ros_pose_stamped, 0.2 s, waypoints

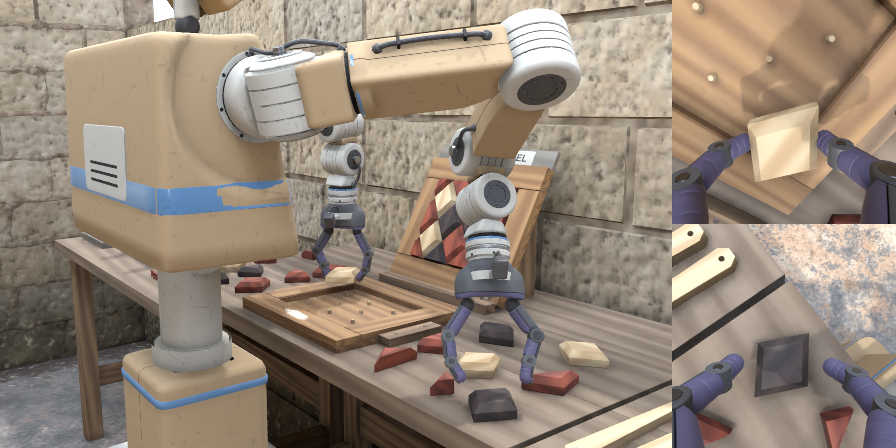R 241 -424 135, -28 -34 -90, -78 62 0, 68, tips 0 -43 146, 0 42 147. L 391 122 137, 0 0 -100, -61 80 0, 52, tips 0 34 146, 0 -34 146. Base. Camera -424 -1027 487, 56 81 -17, 82 -57 -1
right_pose: {position: {x: 0.2414, y: -0.4244, z: 0.1346}, orientation: {x: 0.423, y: -0.878, z: 0.096, w: 0.203}}
right_gripper: {position: 0.0684}
right_thumb: {thumb_x: 0.0000, thumb_y: -0.0431, thumb_z: 0.1462}
right_index: {index_x: 0.0000, index_y: 0.0419, index_z: 0.1465}
left_pose: {position: {x: 0.3907, y: 0.1220, z: 0.1368}, orientation: {x: -0.320, y: 0.947, z: 0.001, w: 0.001}}
left_gripper: {position: 0.0523}
left_thumb: {thumb_x: 0.0000, thumb_y: 0.0345, thumb_z: 0.1457}
left_index: {index_x: 0.0000, index_y: -0.0344, index_z: 0.1465}
base: {forward: 0.0000, left: 0.0000, turn_left: 0.000}

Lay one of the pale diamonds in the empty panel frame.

right_pose: {position: {x: 0.2416, y: -0.4243, z: 0.1345}, orientation: {x: 0.423, y: -0.878, z: 0.096, w: 0.203}}
right_gripper: {position: 0.0682}
right_thumb: {thumb_x: 0.0000, thumb_y: -0.0430, thumb_z: 0.1462}
right_index: {index_x: 0.0000, index_y: 0.0422, index_z: 0.1465}
left_pose: {position: {x: 0.3869, y: 0.1067, z: 0.1346}, orientation: {x: -0.326, y: 0.945, z: 0.002, w: 0.001}}
left_gripper: {position: 0.0378}
left_thumb: {thumb_x: 0.0000, thumb_y: 0.0247, thumb_z: 0.1438}
left_index: {index_x: 0.0000, index_y: -0.0207, index_z: 0.1439}
base: {forward: 0.0000, left: -0.0001, turn_left: 0.000}
